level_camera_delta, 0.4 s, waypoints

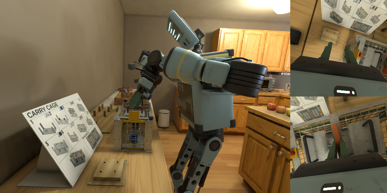R -44 232 936, -50 87 0, -1 0 100, 11. L -49 148 643, -49 87 -5, -9 1 100, 40. Base. Camera 1270, 1 17 98, 100 -5 0

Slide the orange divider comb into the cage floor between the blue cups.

R500501500501500499539 L500500500 B500499500
